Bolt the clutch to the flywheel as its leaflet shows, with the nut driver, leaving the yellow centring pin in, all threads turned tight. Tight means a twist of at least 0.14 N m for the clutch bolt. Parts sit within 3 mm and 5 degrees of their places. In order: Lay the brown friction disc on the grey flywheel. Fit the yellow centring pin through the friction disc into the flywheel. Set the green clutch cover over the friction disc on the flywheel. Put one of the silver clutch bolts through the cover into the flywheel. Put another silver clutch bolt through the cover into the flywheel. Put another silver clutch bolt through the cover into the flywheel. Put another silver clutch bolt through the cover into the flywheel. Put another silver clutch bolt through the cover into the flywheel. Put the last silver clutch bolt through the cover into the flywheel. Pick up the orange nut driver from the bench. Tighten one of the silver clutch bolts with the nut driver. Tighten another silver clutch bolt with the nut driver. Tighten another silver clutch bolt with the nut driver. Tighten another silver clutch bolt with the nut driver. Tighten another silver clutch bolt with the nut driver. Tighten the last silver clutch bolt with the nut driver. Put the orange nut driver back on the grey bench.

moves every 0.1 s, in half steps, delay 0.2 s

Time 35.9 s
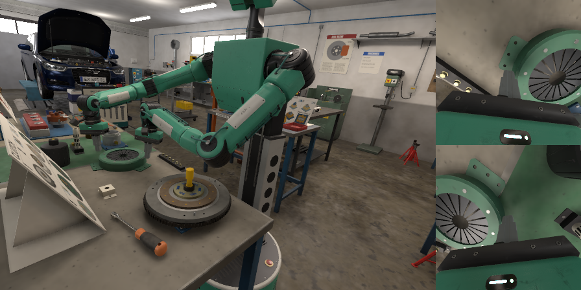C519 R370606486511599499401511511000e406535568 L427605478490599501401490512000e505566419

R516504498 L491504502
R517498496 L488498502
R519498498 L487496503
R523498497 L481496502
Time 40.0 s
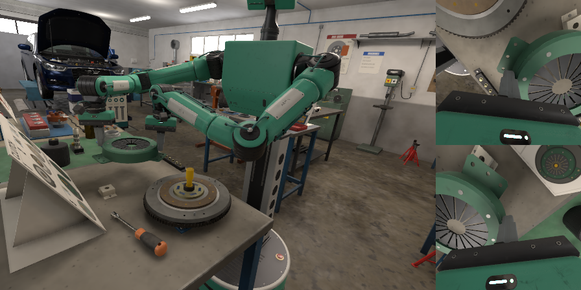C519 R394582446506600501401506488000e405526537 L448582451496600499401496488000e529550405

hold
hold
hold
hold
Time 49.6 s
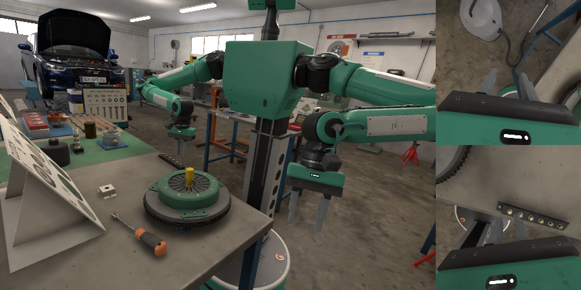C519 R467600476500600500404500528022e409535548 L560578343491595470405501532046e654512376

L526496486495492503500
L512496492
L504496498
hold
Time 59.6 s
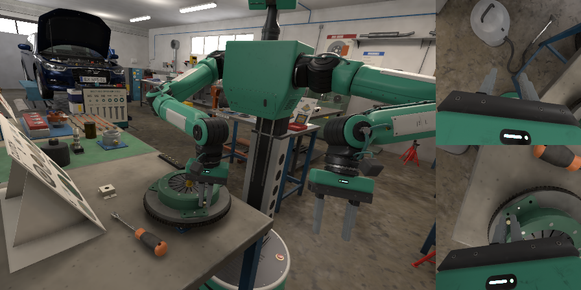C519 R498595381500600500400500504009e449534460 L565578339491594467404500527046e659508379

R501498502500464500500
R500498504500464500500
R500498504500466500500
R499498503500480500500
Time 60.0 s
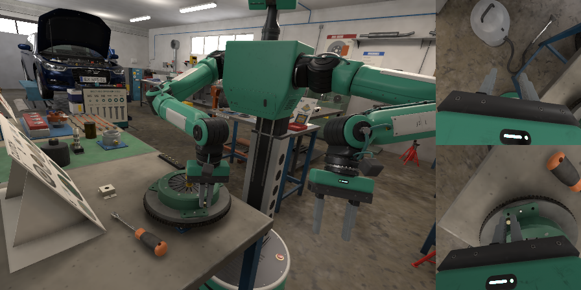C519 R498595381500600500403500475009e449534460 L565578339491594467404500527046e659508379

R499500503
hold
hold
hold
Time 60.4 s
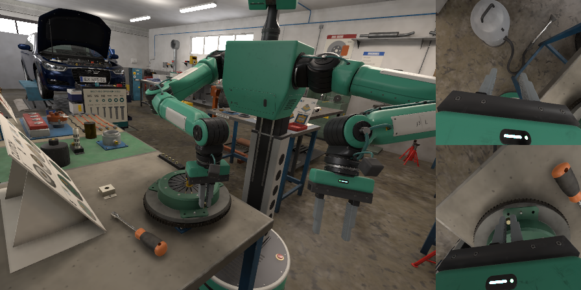C519 R498595382500600500406500467009e449533460 L565578339491594467404500527046e659508379

R502506499
R503514497
R501514497
R500508500
R501504502
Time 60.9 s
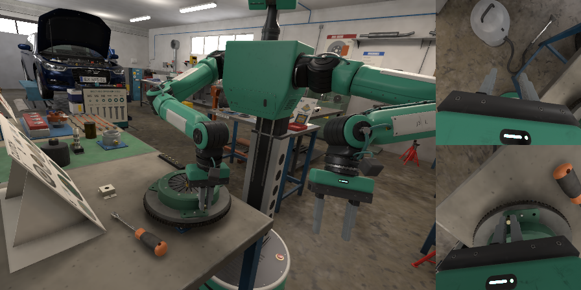C519 R499598381500600500406500467009e450534459 L565578339491594467404500527046e659508379

R502504504
hold
hold
R501498506
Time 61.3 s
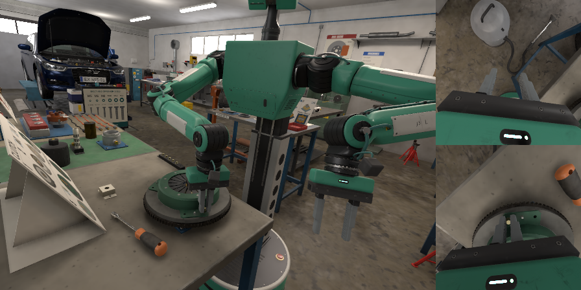C519 R499599381500600500406500467009e450535459 L565578340491594467404500527046e659508379

R499498507
hold
R497498503
R496498502
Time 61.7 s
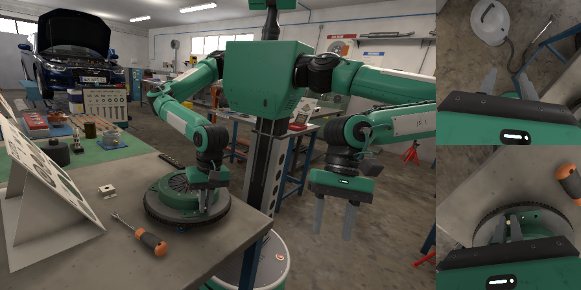C519 R499599381500600499406500467009e450535460 L565578339491594467404500527046e659508379

hold
hold
R501498502
R501500502
R502504504
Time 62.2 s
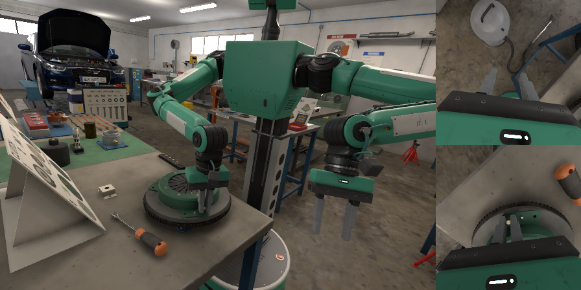C519 R499599381500600500406500467009e450535459 L565578340491594467404500527046e659508379

R500506504
R500504504500504500500
R500504504500524500500
R500504504500548500500
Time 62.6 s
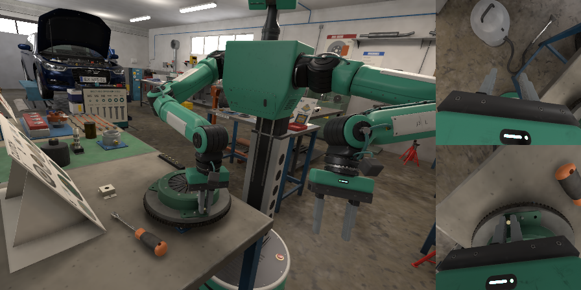C519 R499600381500600500404500470009e450535459 L565577340491594467404500527046e659508379

R500504504500560500500
R500504504500562500500
R500504504500562500500
R500504504500558500500
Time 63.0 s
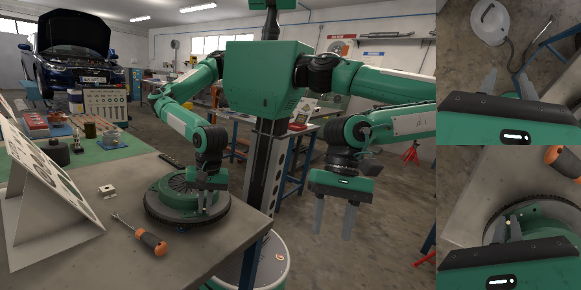C519 R498600381500600500401500513009e451537460 L565578340491594467404500527046e659508379

R500504504500536500500
R500504504500514500500
R500498504
R500492504
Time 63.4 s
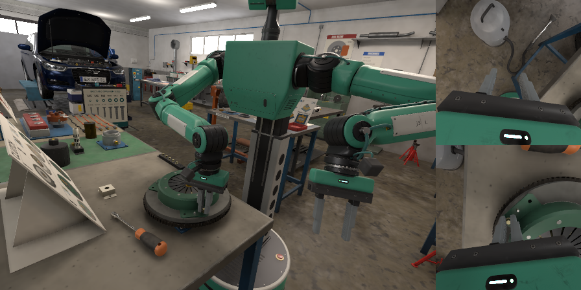C519 R498600381500600500406500535009e452539461 L565578340491594467404500527046e659508379

R500490504
hold
hold
R502494504500500500510
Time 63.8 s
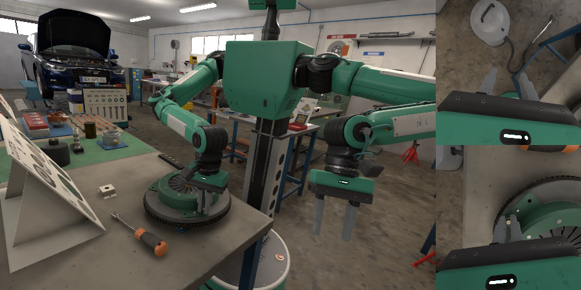C519 R498600381500600500406500535009e451539461 L565578339491594467404500527046e659508379

R502498504500500500507
hold
R499498503
R498480501
R499462503500500500506
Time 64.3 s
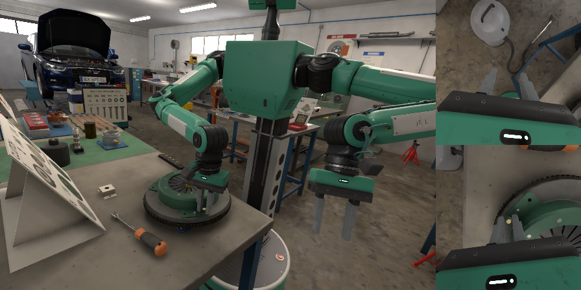C519 R498600381500600500406500535016e452539461 L565577340491594467404500527046e659508379

R494448507
R486446513
R463450524
R439458539499498498500e446492536 L499496503500498500500
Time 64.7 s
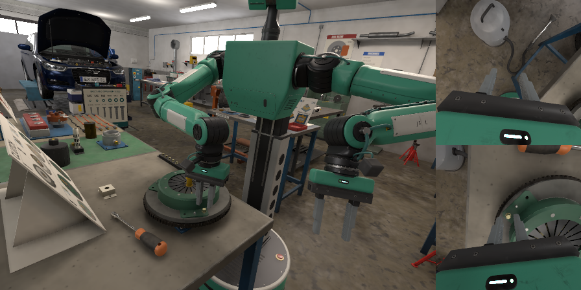C519 R497590382500600500406500535022e448534461 L565578340491594467404500527046e659508379

R420470555e433500555
R411482565
R417492572
R423498580
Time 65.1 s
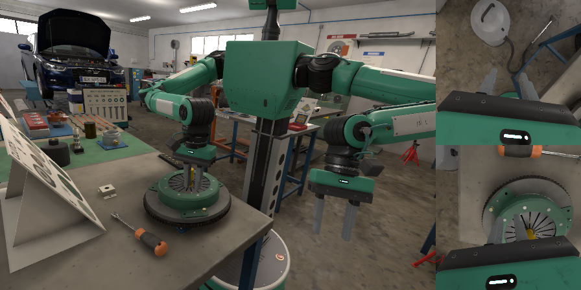C519 R483584390500600499406501535022e434533472 L565577339491594467403500526046e659508379

R440504590501498502500
R457508602
R478512609
R491514610
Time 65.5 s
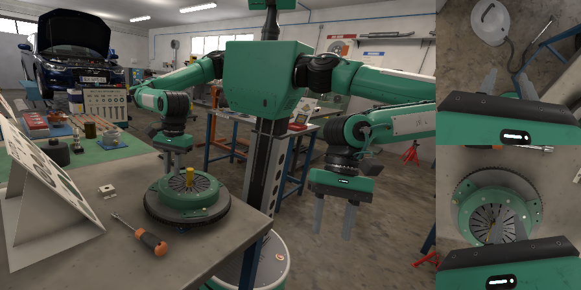C519 R469584408500600499406500534022e421534491 L565577339491594467403500526046e659508379

R499514611
R499512613502498499500
R497512612
R492514612
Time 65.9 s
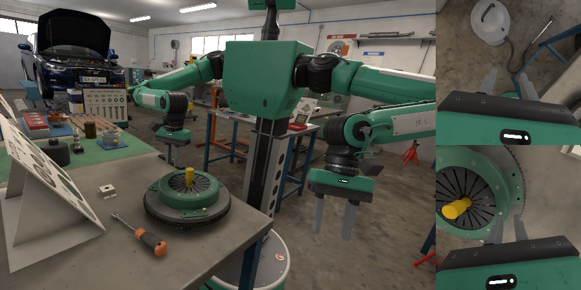C519 R467587435500600499406500533022e413536510 L565577339491594467403500526046e659508379

R491514612
R488516612
R485518611500498500500
R486524608
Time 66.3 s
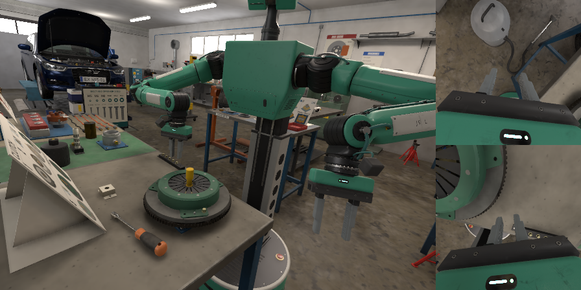C519 R465589456500600499406500533022e409535533 L565577340491594467403500526046e659508379

R486534599
R488542578
R491540548
R497532521
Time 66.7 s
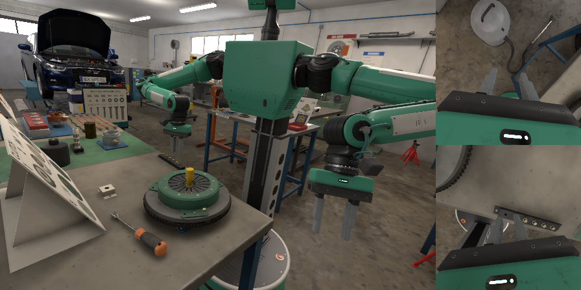C519 R462595478500600499405500532022e409532555 L565577340491594467403500526046e659508379

R500518504
R501506502
hold
L502498504
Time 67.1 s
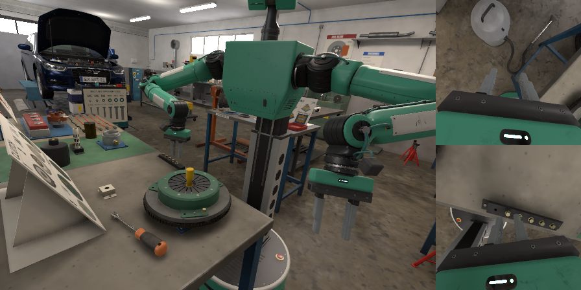C519 R461601482500600499405500532022e410533558 L565577339491594467403500526046e659508379

R501498502
hold
R500498500
R502498499
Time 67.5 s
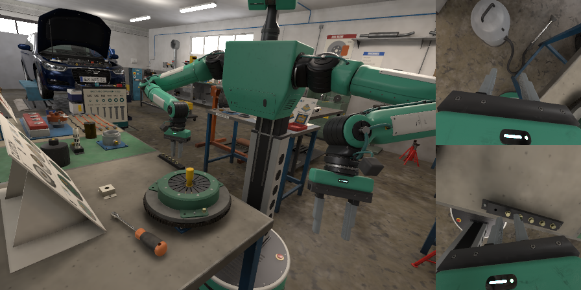C519 R461601482500600499405500532022e410533558 L565577340491594467403500526046e659508379

R502500499
hold
hold
hold
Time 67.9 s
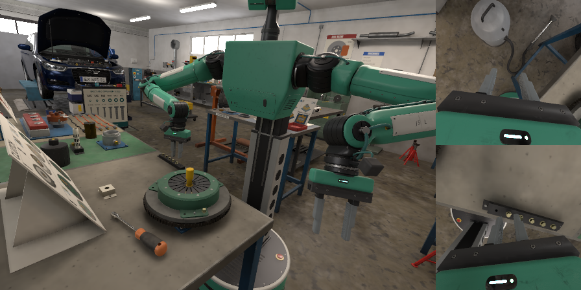C519 R462601482500600499405500532022e410533557 L565577340491594467403500526046e659508379

R500518504
R501534506
R503536505500498500500
R503526505
R502512504
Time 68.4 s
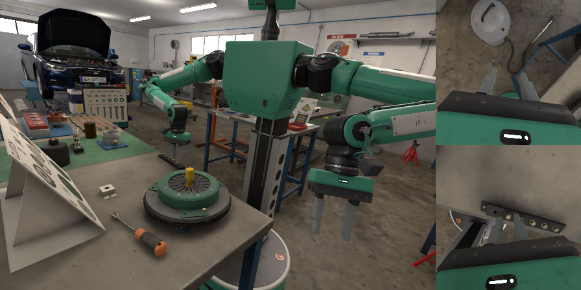C519 R462607482500600499405500531022e411535558 L565577340491594467403500526046e659508379

R501502502
hold
R501500502500500500478
hold
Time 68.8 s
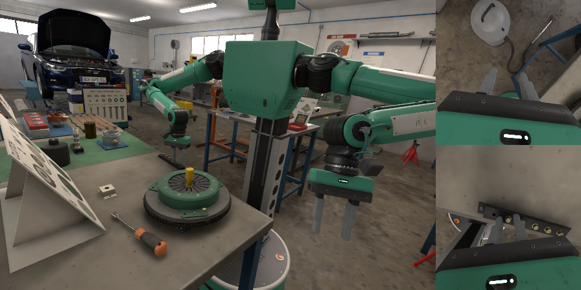C519 R462609482500600499405500531022e412536558 L565577340491594467403500526046e659508379

R501498502
hold
R501490502
R500476500e492486497
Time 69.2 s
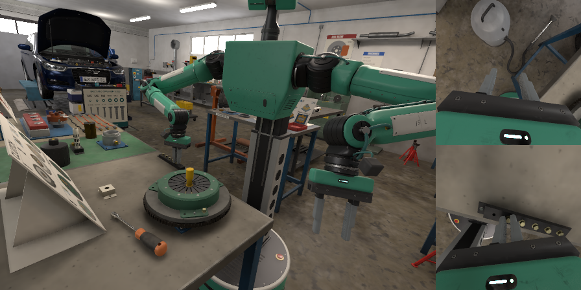C519 R462609482500600500405500531009e412536558 L565577340491594467403500526046e659508379

R500462491e490484487
R502450475500498500500
R504446452500496500500
R508450428500496500500
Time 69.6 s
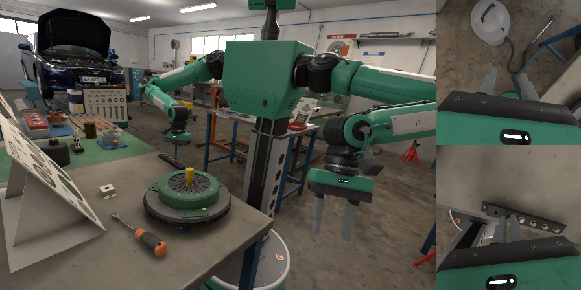C519 R462600478500600499405500530009e410533555 L565577340491594467403500526046e659508379

R510456412500496500500
R509462405500494500500
R507468402500494500500
R509472401500496500500
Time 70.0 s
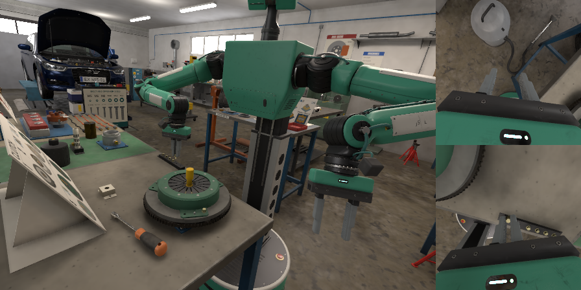C519 R463592461500600500404500527009e409536536 L565578340491594467403500526046e659508379

R508474399498496501500e513496399
R506478400498494501500
R505480403498494501500
R506482400498496501500
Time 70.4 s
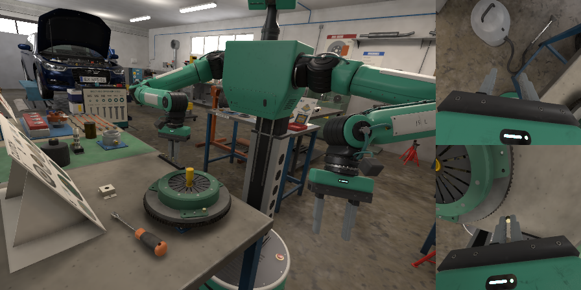C519 R465587436500600500403500523009e412535514 L565577340491594467403500526046e659508379

R508484399498496501500
R512486402499494498500
R518486401497494499500
R525488402498496501500
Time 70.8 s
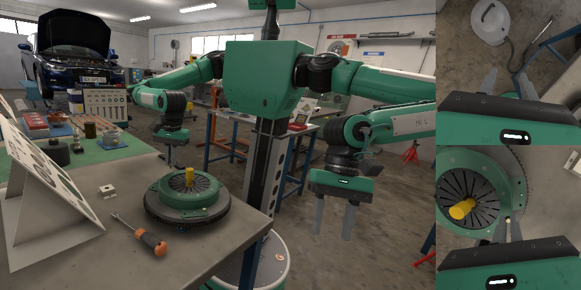C519 R467584414501600500402501519009e418534495 L565578339491594467403500526046e659508379

R533490405498496501500
R542494410498494501500
R550498413498494501500
R555504415498496501500
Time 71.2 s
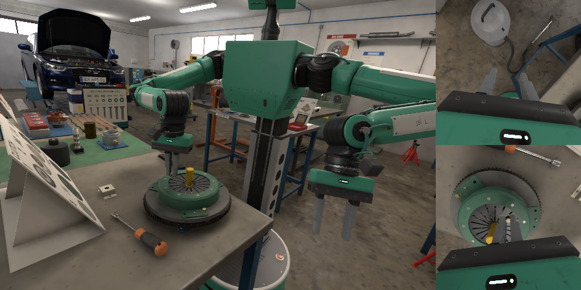C519 R474582395500600500401500516009e429531476 L565578339491594467403500526046e659508379

R549518429498496501500
R535534451498496501500
R520544473
R507544492497498499500
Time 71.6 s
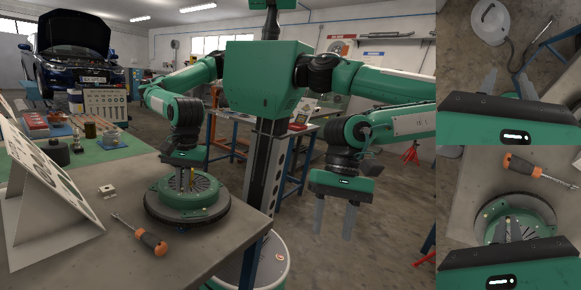C519 R484587379500600500401500513009e443530462 L565578339491594467403500526046e659508379

R501536502
R497524503
R499512503
hold
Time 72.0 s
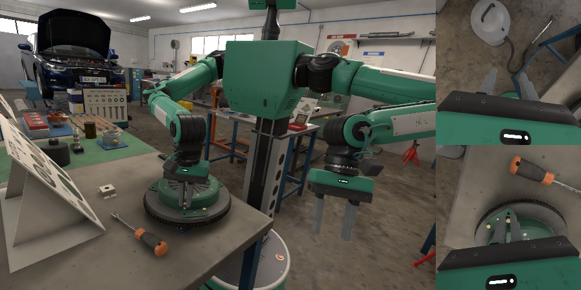C519 R485595377500600499401500512009e446533462 L565577340491594467403500526046e659508379

hold
hold
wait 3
R500498504
hold
